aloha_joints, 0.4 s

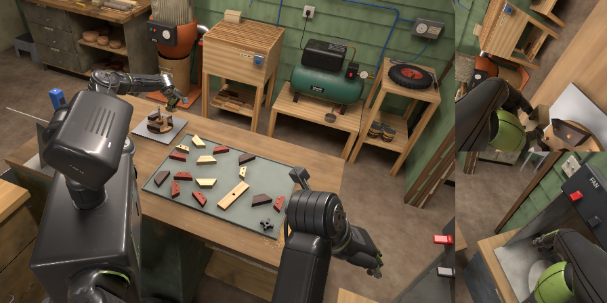R joints 114 46 -75 100 -98 98 -127, 490 -198 430, 0 0 -100, 100 0 0, 96, tips 15 -12 123, 21 106 124, 4 106 125, -13 107 122, -28 104 102. L joints 65 104 -92 70 69 -42 28, 218 822 105, -29 19 -94, -64 -77 4, 9, tips 15 -31 124, 15 -64 125, 7 -45 63, -10 -43 56, -22 -42 51. Torso joints 472. Base. Camera 185 -458 991, 18 72 -67, 98 -19 7
[1.136, 1.813, -1.597, 1.218, 1.201, -0.729, 0.494, 0.09, 0.015, -0.031, 0.124, 0.015, -0.064, 0.125, 0.007, -0.045, 0.063, -0.010, -0.043, 0.056, -0.022, -0.042, 0.051, 1.993, 0.801, -1.302, 1.747, -1.704, 1.702, -2.224, 1.00, 0.015, -0.012, 0.123, 0.021, 0.106, 0.124, 0.004, 0.106, 0.125, -0.013, 0.107, 0.122, -0.028, 0.104, 0.102, 0.472, 0.000, 0.000, 0.000]

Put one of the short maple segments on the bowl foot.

[1.101, 1.750, -1.677, 1.078, 1.230, -0.680, 0.593, 0.00, 0.017, -0.047, 0.119, 0.017, -0.048, 0.120, 0.006, -0.045, 0.063, -0.011, -0.042, 0.057, -0.022, -0.042, 0.051, 1.993, 0.803, -1.302, 1.747, -1.704, 1.702, -2.225, 1.00, 0.015, -0.012, 0.123, 0.021, 0.106, 0.124, 0.004, 0.106, 0.125, -0.013, 0.107, 0.122, -0.028, 0.104, 0.102, 0.472, 0.000, 0.000, 0.000]
